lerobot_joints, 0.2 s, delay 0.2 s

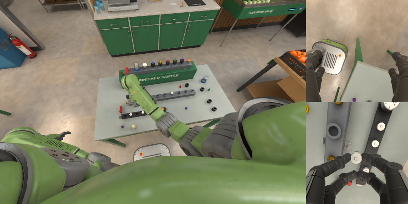R joints -32 10 31 68 127 138 -36, 478 52 941, 0 1 -100, -97 -26 -1, 16, tips 18 -17 146, 18 15 146, -18 7 143, -18 -6 143. L joints 61 -28 61 81 118 151 -103, 248 491 968, 0 0 -100, 94 33 0, 126, tips 18 74 147, 18 -74 147, -18 -74 147, -18 74 147. Torso joints 814. Base. Head -10 62. Camera 96 -10 1642, 46 -9 -88, -18 -98 0
{"right_j1.pos": -31.9, "right_j2.pos": 9.9, "right_j3.pos": 30.6, "right_j4.pos": 68.2, "right_j5.pos": 127.5, "right_j6.pos": 138.5, "right_j7.pos": -35.7, "right_grip.pos": 12, "right_thumb_x.pos": 18.4, "right_thumb_y.pos": -16.7, "right_thumb_z.pos": 146.2, "right_index_x.pos": 18.4, "right_index_y.pos": 14.8, "right_index_z.pos": 146.0, "right_middle_x.pos": -18.4, "right_middle_y.pos": 6.6, "right_middle_z.pos": 142.6, "right_ring_x.pos": -18.4, "right_ring_y.pos": -6.3, "right_ring_z.pos": 142.7, "left_j1.pos": 60.6, "left_j2.pos": -27.9, "left_j3.pos": 60.6, "left_j4.pos": 81.1, "left_j5.pos": 117.9, "left_j6.pos": 150.7, "left_j7.pos": -103.3, "left_grip.pos": 100, "left_thumb_x.pos": 18.4, "left_thumb_y.pos": 74.0, "left_thumb_z.pos": 146.6, "left_index_x.pos": 18.4, "left_index_y.pos": -74.1, "left_index_z.pos": 146.5, "left_middle_x.pos": -18.4, "left_middle_y.pos": -74.1, "left_middle_z.pos": 146.5, "left_ring_x.pos": -18.4, "left_ring_y.pos": 74.1, "left_ring_z.pos": 146.5, "t1.pos": 814.1, "forward.pos": 0.0, "left.pos": 0.0, "turn_left.pos": 0.0, "pan.pos": -10.3, "tilt.pos": 61.9}

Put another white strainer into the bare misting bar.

{"right_j1.pos": -20.0, "right_j2.pos": 7.5, "right_j3.pos": 33.5, "right_j4.pos": 67.6, "right_j5.pos": 126.8, "right_j6.pos": 139.0, "right_j7.pos": -48.0, "right_grip.pos": 0, "right_thumb_x.pos": 18.4, "right_thumb_y.pos": -6.9, "right_thumb_z.pos": 142.2, "right_index_x.pos": 18.4, "right_index_y.pos": 0.2, "right_index_z.pos": 140.2, "right_middle_x.pos": -18.4, "right_middle_y.pos": 2.4, "right_middle_z.pos": 140.4, "right_ring_x.pos": -18.4, "right_ring_y.pos": -1.9, "right_ring_z.pos": 141.2, "left_j1.pos": 60.6, "left_j2.pos": -27.8, "left_j3.pos": 60.6, "left_j4.pos": 81.1, "left_j5.pos": 117.9, "left_j6.pos": 150.6, "left_j7.pos": -103.3, "left_grip.pos": 100, "left_thumb_x.pos": 18.4, "left_thumb_y.pos": 74.0, "left_thumb_z.pos": 146.6, "left_index_x.pos": 18.4, "left_index_y.pos": -74.1, "left_index_z.pos": 146.5, "left_middle_x.pos": -18.4, "left_middle_y.pos": -74.1, "left_middle_z.pos": 146.5, "left_ring_x.pos": -18.4, "left_ring_y.pos": 74.1, "left_ring_z.pos": 146.5, "t1.pos": 814.1, "forward.pos": 0.0, "left.pos": 0.0, "turn_left.pos": 0.0, "pan.pos": -10.4, "tilt.pos": 61.8}
